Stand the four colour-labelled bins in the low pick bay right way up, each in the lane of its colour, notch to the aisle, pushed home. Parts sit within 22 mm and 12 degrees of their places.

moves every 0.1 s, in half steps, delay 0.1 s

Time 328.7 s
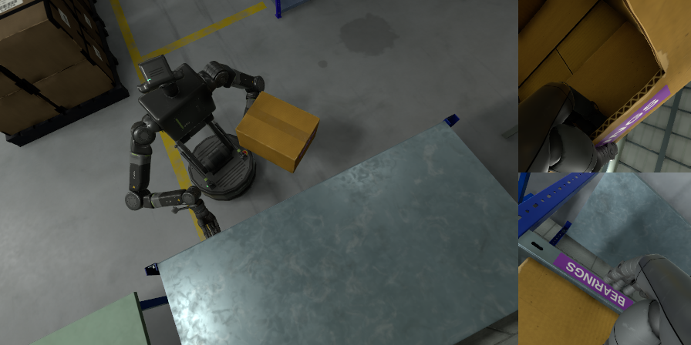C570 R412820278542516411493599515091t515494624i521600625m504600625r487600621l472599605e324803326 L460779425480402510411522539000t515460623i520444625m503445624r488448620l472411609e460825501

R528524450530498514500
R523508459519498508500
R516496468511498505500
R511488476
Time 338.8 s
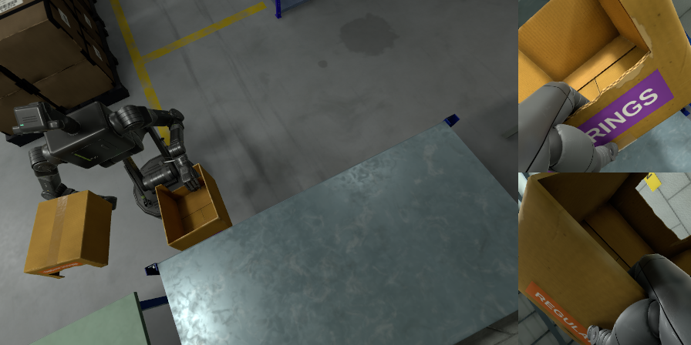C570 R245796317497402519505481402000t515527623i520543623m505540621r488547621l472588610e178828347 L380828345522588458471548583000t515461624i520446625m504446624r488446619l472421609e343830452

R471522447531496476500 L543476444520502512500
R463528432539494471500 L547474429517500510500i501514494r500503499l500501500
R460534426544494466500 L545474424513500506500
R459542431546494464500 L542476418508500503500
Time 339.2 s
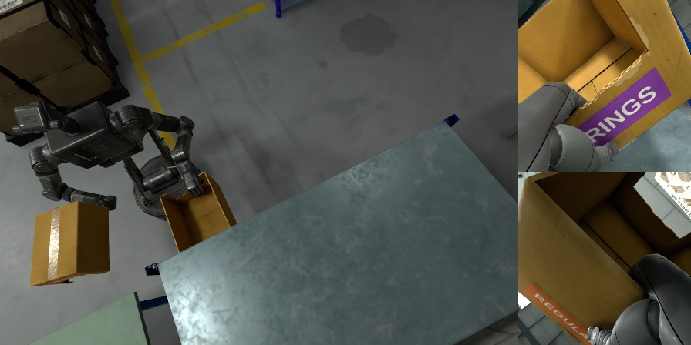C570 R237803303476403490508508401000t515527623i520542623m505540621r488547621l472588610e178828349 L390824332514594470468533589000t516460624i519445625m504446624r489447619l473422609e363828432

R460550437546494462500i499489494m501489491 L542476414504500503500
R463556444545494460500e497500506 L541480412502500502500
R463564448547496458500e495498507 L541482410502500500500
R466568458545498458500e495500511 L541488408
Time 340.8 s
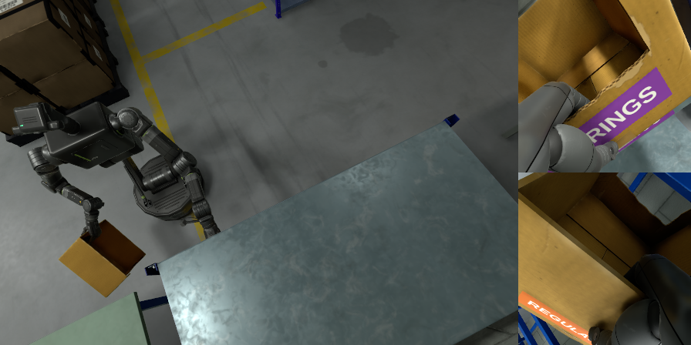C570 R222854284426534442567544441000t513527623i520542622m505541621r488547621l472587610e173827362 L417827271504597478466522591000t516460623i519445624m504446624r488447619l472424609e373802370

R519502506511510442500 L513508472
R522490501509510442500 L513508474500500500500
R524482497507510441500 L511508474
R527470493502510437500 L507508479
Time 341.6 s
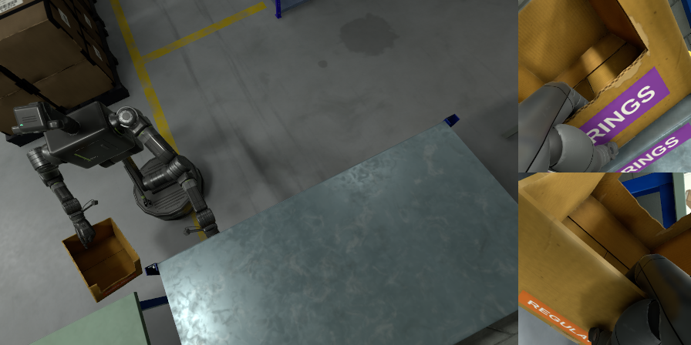C570 R234847283479588457571483431000t513526623i520541622m505540620r488547621l472587610e169824370 L421827263504598479465521591000t515460624i518445624m504446623r489447618l472424609e373793362

R517432478497510442500
R513432478495510446500
R510436481496508450500
R508450485495506462500 Lt501473486i502516493l500501500
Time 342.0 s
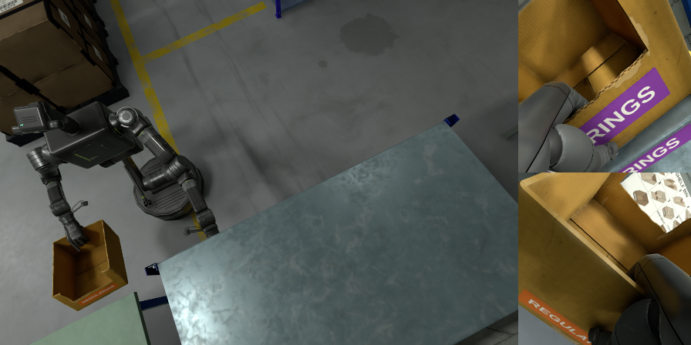C570 R238833279511589456554458427000t513526623i520541622m505539620r488547621l472587610e168823372 L421827263504598479466521591000t515460624i518445624m504446623r489447619l472424609e373793362

R505466489497504476500
R503482494498502488500t499524492
hold
hold
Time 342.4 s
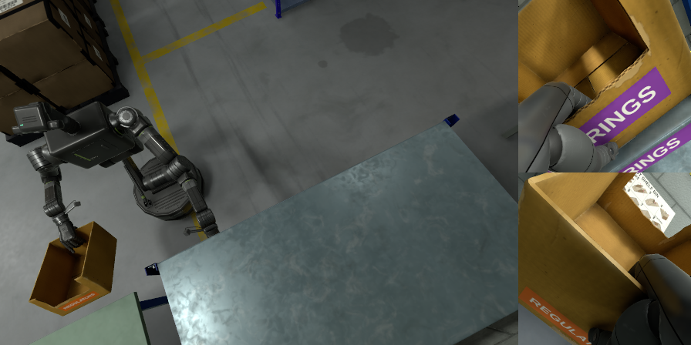C570 R239829277520587456547452427000t514526623i520541622m505539620r488547621l472587610e169824372 L421827263504598479465521591000t516460623i523445624m504447623r489447618l472425609e373793362

hold
L498508496502502502500t500483493i498510496m500503499r500501500l500501500
L499508494t500497499i499502499m500501500r500501500l500501500
Lt500501500i500499500m500499500r500499500l500499500
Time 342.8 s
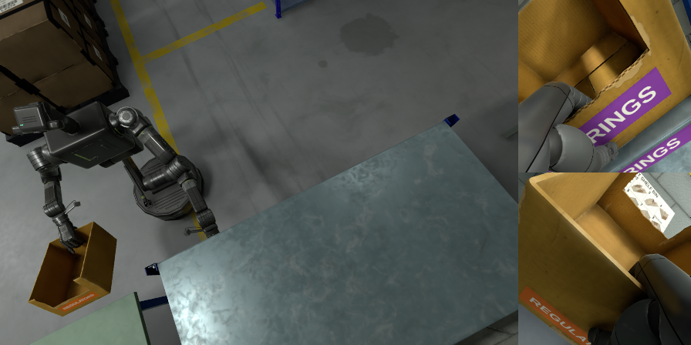C570 R238829277520587455548452427000t514526623i520541622m505539620r488547621l472587610e169824372 L421827263503598480466520592000t516461623i523445624m504447623r489447619l472425609e372791361

L499508494500500500500t500501500i501498500m500498500r500498500l500497500
R504498503498496502500 Lt500501500i501498500m500497500r500497500l500496500
R511498509499490504500 L500500498t500501499i500497500m500497500r500497500l500496500
R520500518501480508500 L498490500498500498500t500506500i500492501m500492501r500491501l500493500
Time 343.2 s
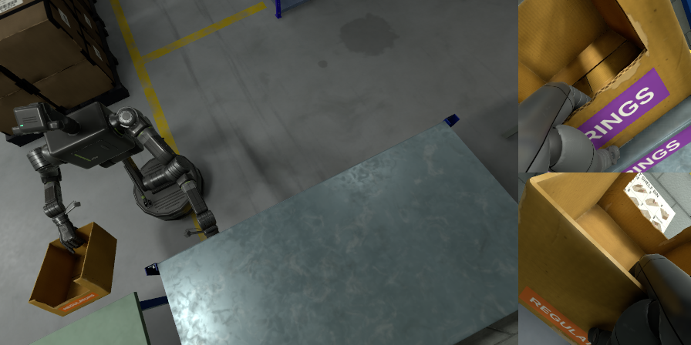C570 R239829277520588456550452427000t514525623i520541622m505539620r488547621l472587610e167823371 L421828262503598480465520592007t515465624i524443624m504444623r488445619l472422609e372790360

R529502523503472512500 L498474500496500499500t500514500i499486501m500486502r500488502l500488500
R538502529506462517500 L500452502494500499500t500521500i499482501m500482502r499483503l501488499
R545504535508454519500 L501434504492500497500t500518500i498483500m500483501r499481502l501489497
R545504539508452519500 L499424508489500495500m500488500l500493497
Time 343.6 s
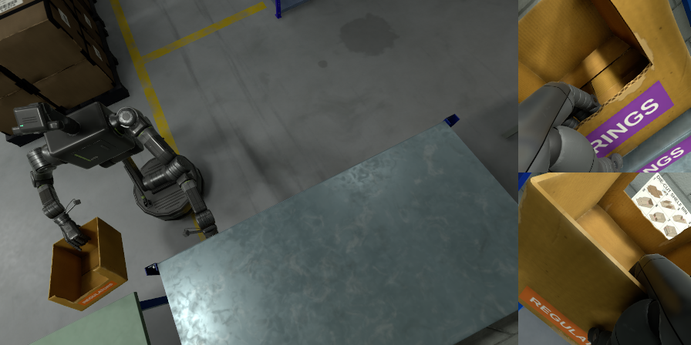C570 R247831284519592466573464442000t514525623i520541622m505539620r488547621l472587610e158813358 L421819262505597476466524591044t515484624i522424626m504426626r488427622l473408608e373791362

R545504539508452519500 L496422515490500497500t500504500r500491500l500496498
R549504538509452521500 L488426534487500496500l499498499
R549504536509452521500t499525491i499492496m501489491 L479436557485500494500l499499500
R546506528506452517500 L466454585485504496500l499500500
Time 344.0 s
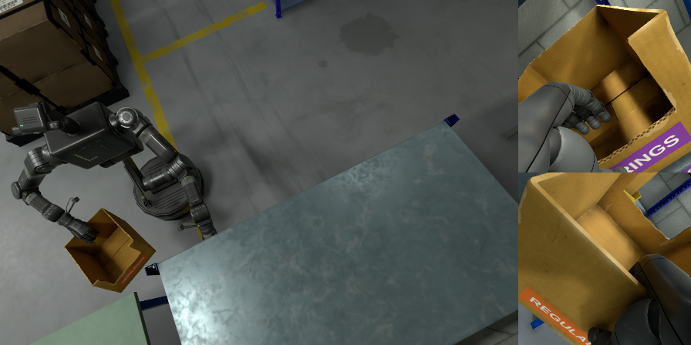C570 R255833291514596477591478465000t514526623i520541622m505539620r488547621l472587610e157803338 L420806266508595468467532589054t515488624i521419625m504419625r488418622l473408608e376798369

R543510519505450511500 L453468603488510498500l500501500
R541518505507448505500 L432484603494526497500l500503501
R537522493506448501500e547522456 L415496591499542496500l500503501
R534526484504448498500 L399504581503556494500l500504501
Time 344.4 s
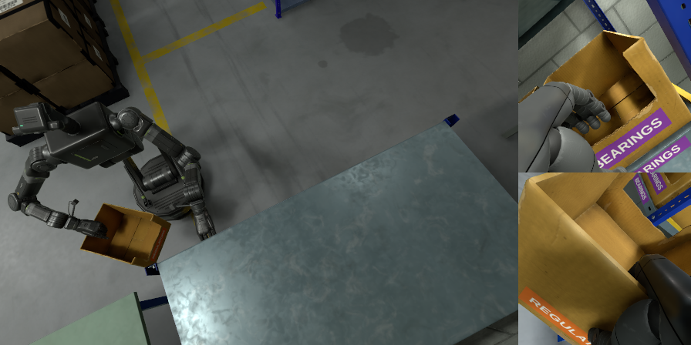C570 R264836294512598487599488500000t514526623i520541622m505539620r488547621l472587610e165804325 L408800285507592460479540589054t515488624i521419625m504419625r488418622l472409609e379810387

R534528480503448496500 L389508577505564493500l500502500e505522556
R533528478503448496500 L388506573507566493500l500503500
R531528478503448496500 L392506568507566495500
R529524478503452496500 L394508568507564495500l500503500
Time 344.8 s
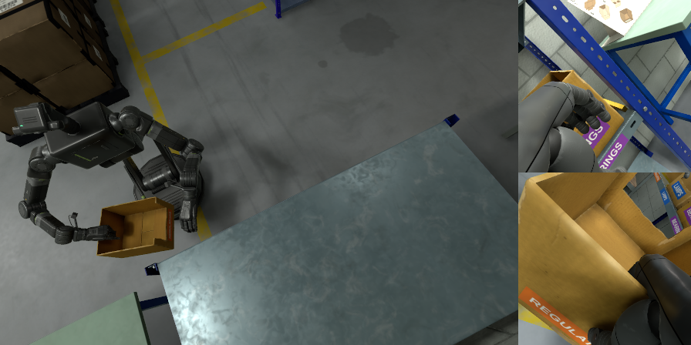C570 R271843290516599495592487536000t514526623i521541622m505539620r488547621l472587610e178810317 L385801300496593463521537591054t515488624i521419625m504419625r488418622l472414609e380814398

R526520483503458496500 L394512568505564495500
R517514490501470496500 L394518568505564495500
R509508495501480496500t500526491i499493496 L394524568505564495500e489514509
R504502498 L395530564505562495500e484516502
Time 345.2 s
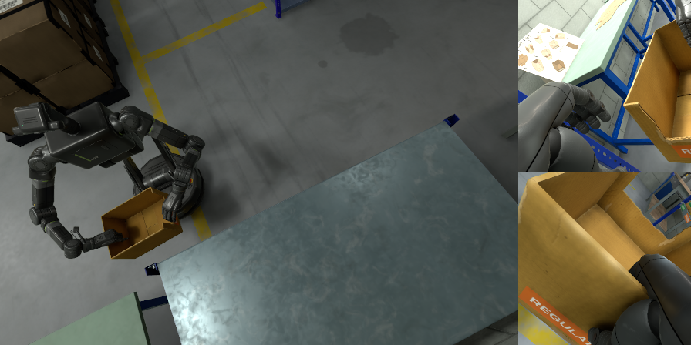C570 R276848287518598502579484559000t514525623i520541622m505539620r488547621l472587610e189812312 L363805315485595472561531573054t515488624i521419625m504419625r488418622l473416609e379816402

L401532561505560495500e484516500
L423524546505546495500
Ri500491496 L449516531504530498500
L474508515502516500500
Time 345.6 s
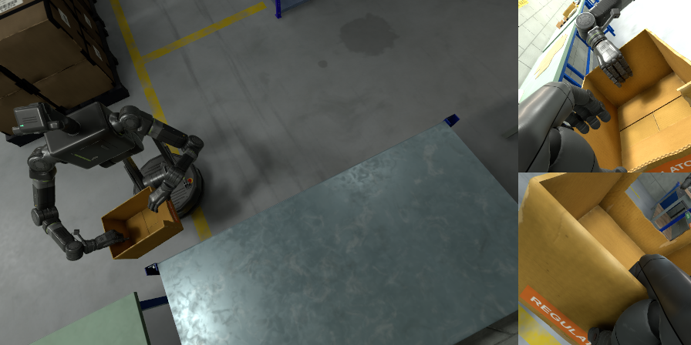C570 R276848286519598503578484561000t514526623i519541622m505539620r488547621l472587610e189812311 L344811326481597482585525546054t515488624i521419625m504419625r488418622l472416609e376818402

L491502507
hold
R500496502
hold
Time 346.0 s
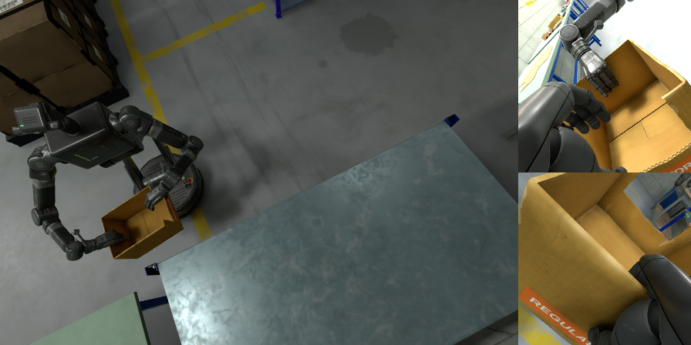C570 R276848286518598503578484561000t514526623i519541622m505539620r488547621l472588610e189812311 L342812327480597483587525543054t515488624i521419625m504419625r488418622l472416609e376818402

hold
L498498502
R499494504
hold
hold
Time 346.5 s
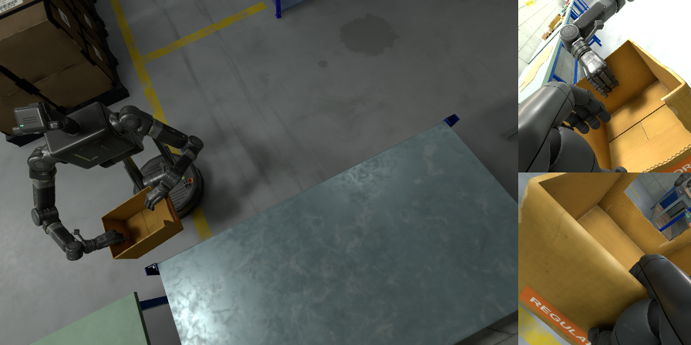C570 R276848286518598503578484561000t514526623i519541622m505539620r488547621l472588610e189812311 L342812327480597483586525543054t515488624i521419625m504419625r488418622l472416609e376818402

hold
L498510500t500497500i500503500m500503500r500503500l500503500
L498524498502500498500t500495500i500505500m500505500r500505500l500505500
Rm501490492 L495542495t500495500i500505500m500505500l500505500
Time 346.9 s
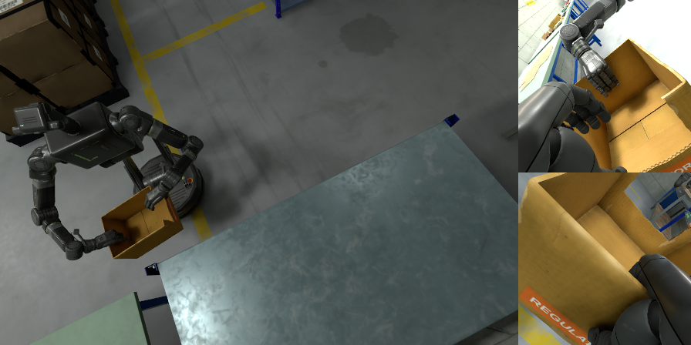C570 R276848286518598503578484561000t514526623i519541622m505539620r488547621l472588610e189812311 L342813327480597483587525543052t515487624i521420625m504421625r488419622l472418609e376819403

L495554491501502496500t500496500i500505500m500505500r500505500l500505500
L495564491503502494500t500496500i500505500m500505500r500505500l500505500
L495566491503502494500t500496500i500505500m500505500r500505500l500505500
L495568491503500496500t500496500i500505500m500505500r500505500l500505500
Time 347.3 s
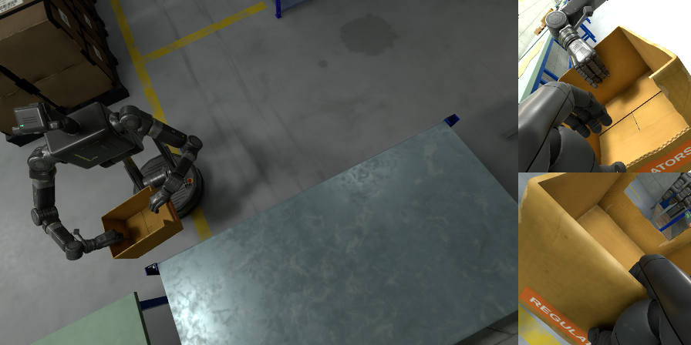C570 R276848286518598503578484561000t514526623i519541622m505539620r488547621l472588610e189812311 L341827324484598486588521543038t515481624i521428625m504428625r488427622l472425609e373822405

L497570490503500496500t500496500i500505500m500505500r500505500l500505500
L501564494501500494500t500496500i500505500m500505500r500505500l500505500
L504556499501500494500t500496500i500505500m500505500r500505500l500505500
L504548501501500496500t500496500i500505500m500505500r500505500l500505500e485512510
